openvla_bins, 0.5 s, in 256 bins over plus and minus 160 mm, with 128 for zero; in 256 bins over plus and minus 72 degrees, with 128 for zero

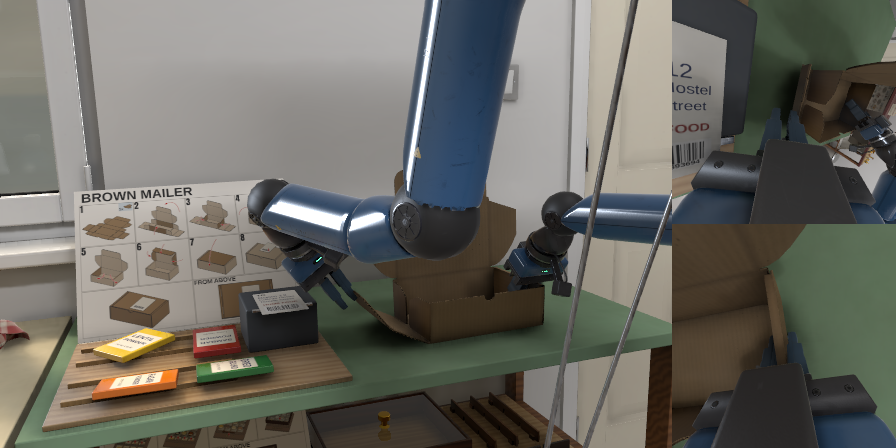R 351 144 1111, -15 72 67, 95 -8 30, 13. L 14 125 987, 50 70 51, 75 -65 15, 12. Base. Camera 376, -4 -98 -17

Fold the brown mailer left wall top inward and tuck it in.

128 128 128 128 128 127 11 173 107 139 135 121 132 140 128 128 128
